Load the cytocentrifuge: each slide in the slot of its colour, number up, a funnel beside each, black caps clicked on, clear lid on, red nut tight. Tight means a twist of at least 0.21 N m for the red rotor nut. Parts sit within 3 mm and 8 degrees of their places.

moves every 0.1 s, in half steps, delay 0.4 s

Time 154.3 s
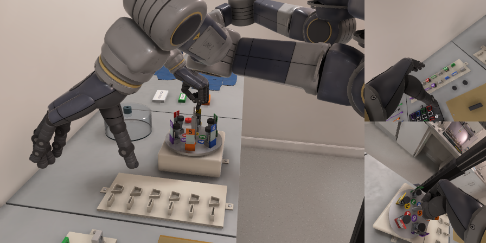C526 R513604493500600500598500482000t526549583i517553626m506544576r490540572l477539567e551533525 L469562349500600500598500482096t515512623i521394624m504394625r487393622l472396602e517538407

R489476445e470494476
R486512429e461508468
R485548423e455532462
R487566437e459540462
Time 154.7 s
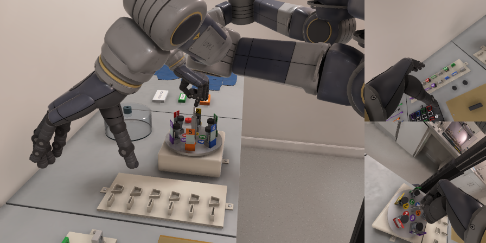C526 R513600491500600500598500482000t522544581i517548624m507544574r490540567l477538560e551531525 L469562349500600500598500482096t515512623i521394624m504394625r487393622l472396602e517538407

R493566464
R500552485
R503532495
R504518499
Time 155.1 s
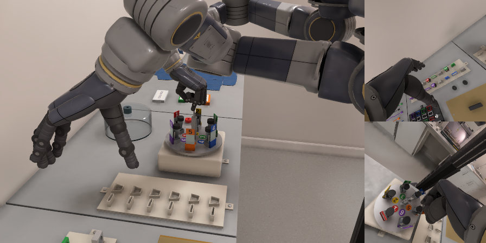C526 R510602477500600500598500482000t521544581i517547624m507544574r490540567l477538560e544533519 L470562349500600500598500482096t515512623i521394624m504394625r487393622l472396602e517537407

R502514499
R500518500
R499522503
R499524503i499503501
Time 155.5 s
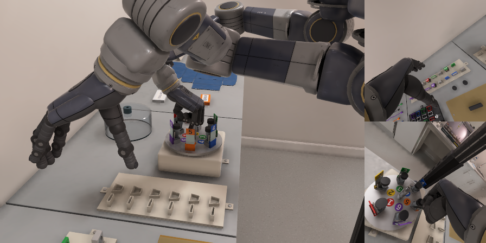C526 R509613472500600500598500482000t521544581i517546624m507544574r490540567l477538560e540540515 L469562349500600500598500482096t515512623i521394624m504394625r487393622l472396602e517538407

hold
hold
R497512503
R497502503i499505502
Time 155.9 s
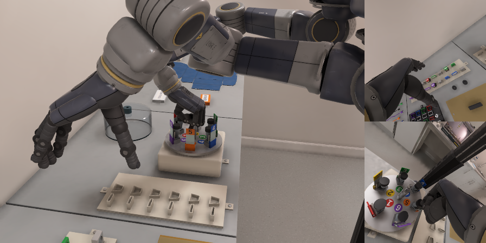C526 R510614472500600500598500482000t521544581i518544623m507544574r490540567l477538560e540541515 L470561349500600500598500482096t515512623i521394624m504394625r487393622l472396602e517538407

R499496503i499505502e497492499
R501488502i499506502
R502482501498506501500i499505501
R501478504500514500500i500501500
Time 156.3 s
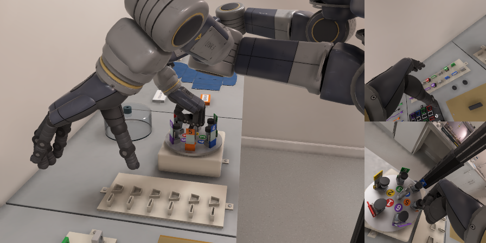C526 R509614472500600501598500482000t521544581i518545623m507544574r490540567l477538560e540541515 L470562349500600500598500482096t515512623i521394624m504394625r487393622l472396602e517538407

R494484508500526500500i500498499
R484488515500540500500i500501500
R477494522500550500500i500502501e518502517
R476496524500554500500i500502501e518502517
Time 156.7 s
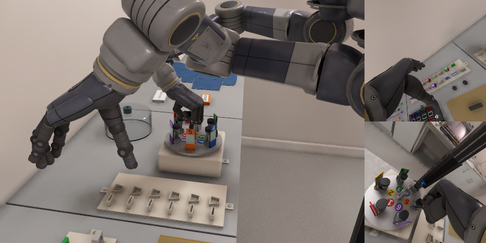C526 R509611473500600500598500478000t521544581i517550625m507544574r490540567l477538560e541539515 L469562349500600500598500482096t515512623i521394624m504394625r487393622l472396602e517538407

R474498525500554500500e522504518
R475500522499554502500e518508517
R479504521501550502500
R483508518500542500500
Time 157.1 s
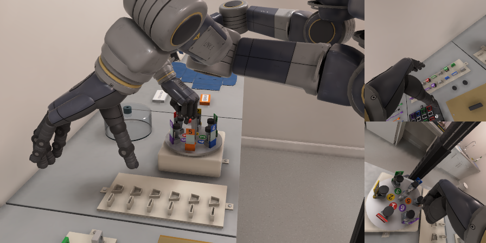C526 R504609476500600500586500449000t521544581i518547624m507544574r490540567l477538560e544539519 L469562349500600500598500482096t515512623i521394624m504394625r487393622l472396602e517538407

R488510510500530500500
R495514504500518500500
R500516500501508502500
R502518499
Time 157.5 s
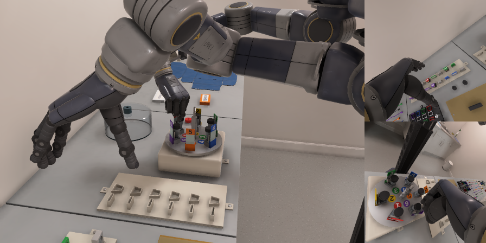C526 R499610482500600500560500420000t521544581i517548625m507544574r490540567l477538560e549540523 L470562349500600500598500482096t515512623i521394624m504394625r487393622l472396602e517538407

R504516499500500500500
R502518499e494504494
R502522501
R499522504i499503501
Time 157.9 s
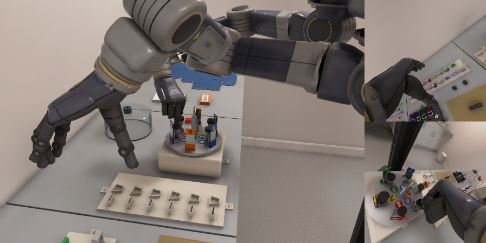C526 R497613483500600500550500413000t521544581i518548625m507544574r490540567l477538560e551543525 L469562349500600500598500482096t515512623i521394624m504394625r487393622l472396602e517538407

Ri499505502
R500522506
Ri498506502
hold
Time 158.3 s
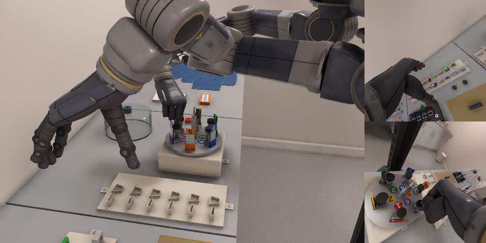C526 R498614482500600499549499413000t521544581i518544623m507544574r490540567l477538560e551543525 L470561349500600500598500482096t515512623i521394624m504394625r487393622l472396602e517537407

R499520504
R499512504i498508502
R500504506i498509503
R501496504
R503488501501500502500i498508502
R505482503501508502500
R507476510500518500500i500499500
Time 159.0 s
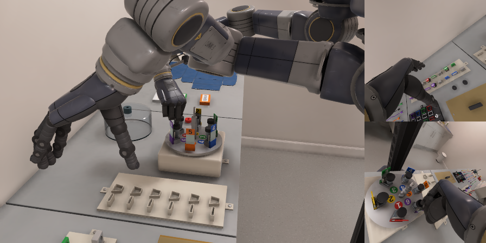C526 R498614482500600500549500413000t521544581i518546624m507544574r490540567l477538560e550543524 L470562349500600500598500482096t515512623i521394624m504394625r487393622l472396602e517538407

R511480528500532500500i500497499e532488524
R512488546500544500500e552490532
R513498555500550500500i500498499e558498532
R511506551500548500500e559502528
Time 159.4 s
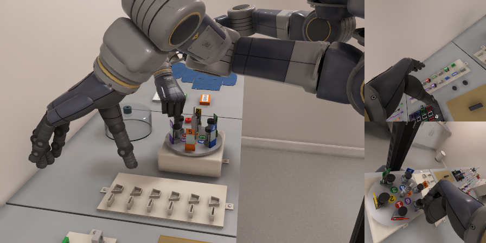C526 R497611484500600500545500411000t521544581i517551625m507544574r490540567l477538560e552542526 L469562349500600500598500482096t515512623i521394624m504394625r487393622l472396602e517537407

R509512535500536500500e539506517
R505518517500522500500i500498500e521510508
R503518503
R502518499i500499500
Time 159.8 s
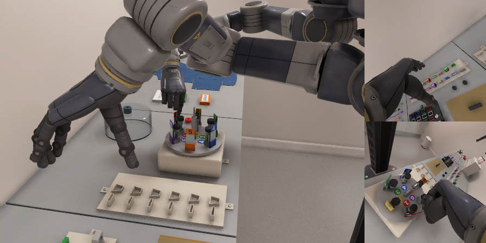C526 R499609494500600500514500401000t521544581i517548624m507544574r490540567l477538560e563540533 L470561349500600500598500482096t515512623i521394624m504394625r487393622l472396602e517538407

R501516498i500501500
R502516499i500502501
R502520501
R502520501i499505502
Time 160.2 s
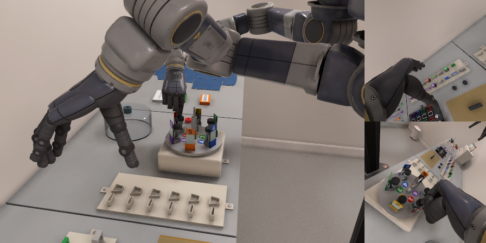C526 R500613498500600500499500400000t521544581i517546624m507544574r490540567l477538560e569542536 L470561349500600500598500482096t515512623i521394624m504394625r487393622l472396602e517538407

R503522503i499504501
Ri499506502
hold
hold
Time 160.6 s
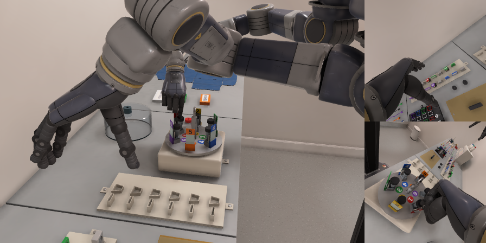C526 R500614497500600499499499400000t521544580i518543623m507544574r490540567l477538560e569543535 L470561349500600500598500482096t515512623i521394624m504394625r487393622l472396602e517538407

R504510507i498508503
R504502507i498509503
R504494505i498508503
R505488503501502502500
R515480502501510502500i499506502e521484508
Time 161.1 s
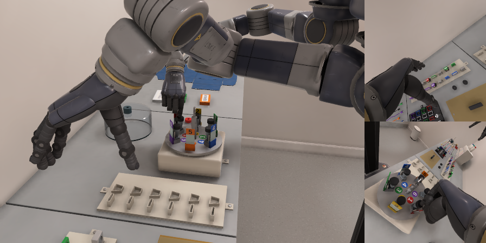C526 R500614496500600499500499400000t521544581i518542622m507544574r490540567l477538560e569543535 L470562349500600500598500482096t515512623i521394624m504394625r487393622l472396602e517538407

R529474506500518500500i500499500e538476514
R551482516500532500500i501497499e575480521
R567496519500542500500i501496499e598488520 Le498500501
R555508516500536500500e581494513
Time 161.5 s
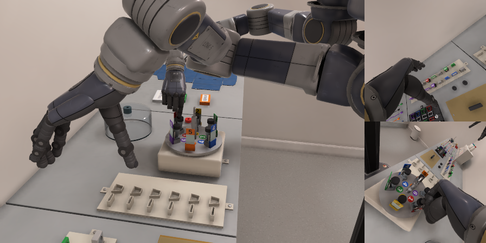C526 R500613498500600500499500400000t521544581i517551626m507544574r490540567l477538560e570543536 L469562350500600500598500482096t515512623i521394624m504394625r487393622l472396602e517538407

R536518510500524500500e545502505
R515520502500512500500i500499500
R504520499
R499516496
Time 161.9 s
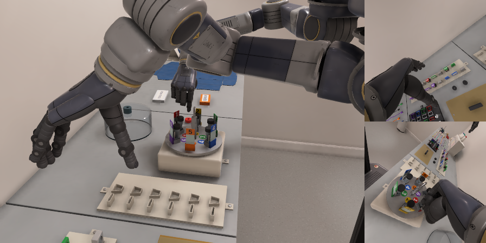C526 R510609501500600500476500403000t521544581i517549625m507544574r490540567l477538560e586538540 L469561349500600500598500482096t515512623i521394624m504394625r487393622l472396602e517537407

R502518499
R503520503i499502501
R504522505i499505502
hold
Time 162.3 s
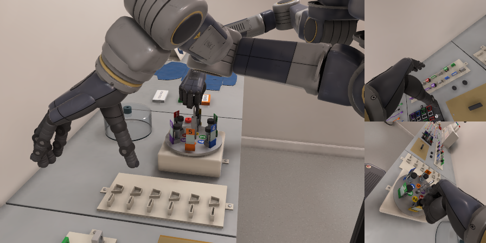C526 R514613503500600500465500406000t521544581i518546624m507544574r490540567l477538560e592539541 L469561349500600500598500482096t515512623i521394624m504394625r487393622l472396602e517538407

hold
R504512505i499507503
R504502507i498508503
R504494505i498508503
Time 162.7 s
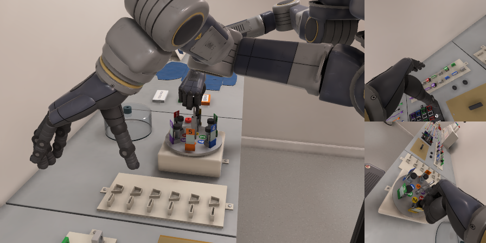C526 R514614502500600499465499406000t521544581i518543623m507544574r490540567l477538560e592540541 L470561349500600500598500482096t515512623i521394624m504394625r487393622l472396602e517538407

R504488499500502500500i498508502
R512474490501510502500e515478502
R525462478501518502500i500499500e534462500
R546470461500532500500i500499500e556456497
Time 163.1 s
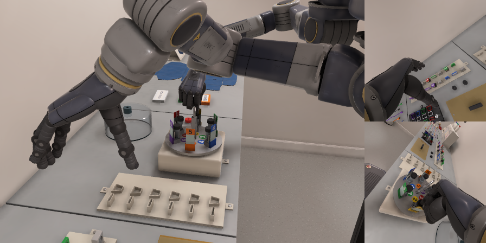C526 R514613503500600500465500406000t521544581i517546624m507544574r490540567l477538560e592540541 L469562349500600500598500482096t515512623i521394624m504394625r487393622l472396602e517538407

R560488450500542500500i500499500e565456493
R545514461500536500500
R521534479500524500500
R506534492500512500500
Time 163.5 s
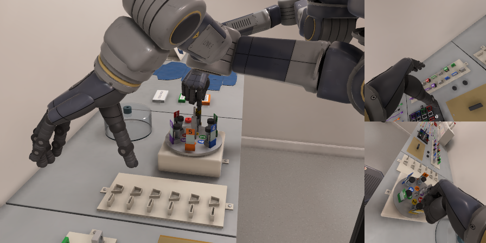C526 R518608500500600500455500410000t521544581i517549625m507544574r490540567l477538560e597535541 L469561349500600500598500482096t515512623i521394624m504394625r487393622l472396602e517537407

R501524498
R501516498
R504516501i500501500
R505518503
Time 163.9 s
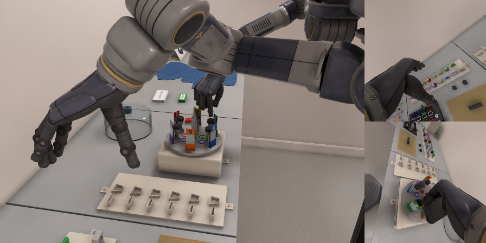C526 R526612494500600500436500423000t521544581i517548625m507544574r490540567l477538560e606529540 L470561349500600500598500482096t515512623i521394624m504394625r487393622l472396602e517537407

R505522503i499504501
Ri499505502
hold
Ri499507503
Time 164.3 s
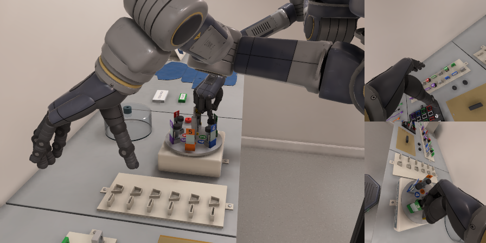C526 R525614493499600500435499424000t521544581i518544623m507544574r490540567l477538560e606531541 L470562349500600500598500482096t515512623i521394624m504394625r487393622l472396602e517537407

Ri499508503
R510518505i498509503
R510510505i498509503
R510502505i498509503e502494499
R507496502i498509503e497490499
R504486499i499509502e502490499
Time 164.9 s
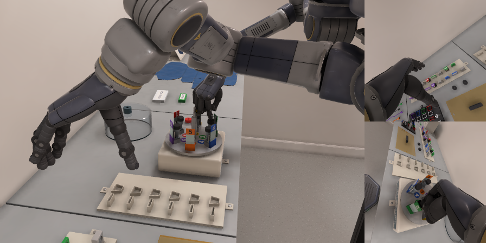C526 R525614493499600500435499424000t521544581i518543622m507544574r490540567l477538560e605531541 L470562349500600500598500482096t515512623i521394624m504394625r487393622l472396602e517537407

R501468489i499508502e499482498
R497458478i500499500e493470498
R494474452500500500500i501494499e468468499
R488496433i501492498e442474501
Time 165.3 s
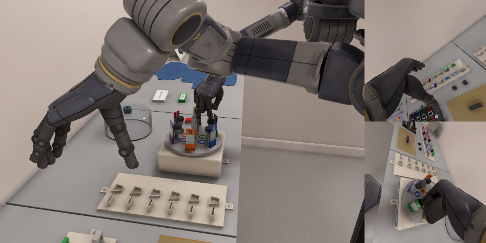C526 R526613494500600500435500424000t521544581i517549625m507544574r490540567l477538560e606530540 L469562349500600500598500482096t515512623i521394624m504394625r487393622l472396602e517538407

R488520441e435486501
R493534458e446500500
R498530480e469512501
R502522493e486514502
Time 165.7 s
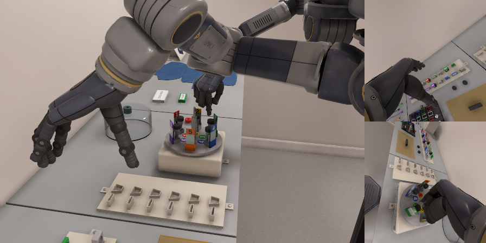C526 R525607488500600500435500424000t521544581i516553626m507544574r490540567l477538560e604524540 L470561349500600500598500482096t515512623i521394624m504394625r487393622l472396602e517538407

R504516499e490510501
R506516500e490506501
R504520501
R505522503
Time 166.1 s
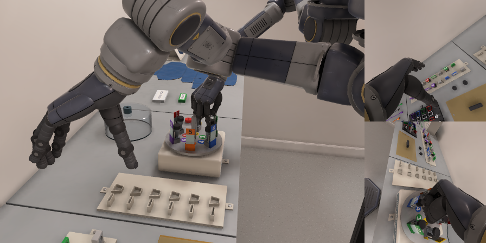C526 R523613479500600500435500424000t521544581i517548624m507544574r490540567l477538560e593523540 L469562349500600500598500482096t515512623i521394624m504394625r487393622l472396602e517538407

Ri499504502
R510520505i499506502
Ri499507503
Ri499505502
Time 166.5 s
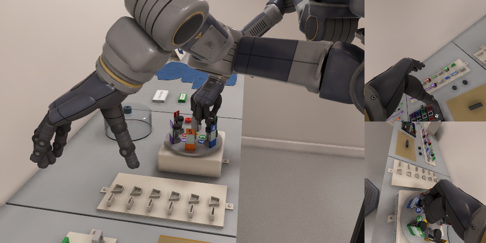C526 R522614478499600500435499424000t521544581i518544623m507544574r490540567l477538560e592524540 L470561349500600500598500482096t515512623i521394624m504394625r487393622l472396602e517537407

Ri499505502
R507512504i499508503
R509502503i498509503
R507494504i498509503
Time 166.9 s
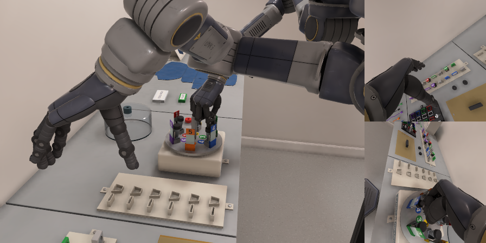C526 R522614478499600500435499424000t521544580i518543623m507544574r490540567l477538560e591524540 L470562349500600500598500482096t515512623i521394624m504394625r487393622l472396602e517537407

R504486501i499508502
R504472499500502500500i499505501
R503460497500504500500i500498499
R501472497i500498499
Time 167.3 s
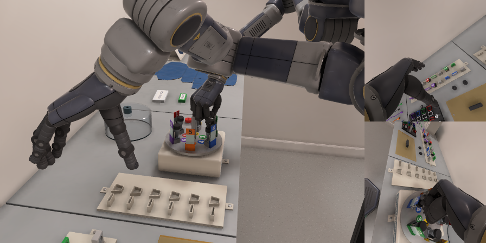C526 R523614479500600500435500424000t521544581i518546624m507544574r490540567l477538560e592524540 L469562349500600500598500482096t515512623i521394624m504394625r487393622l472396602e517537407

hold
hold
Ri500502501
Ri500502501
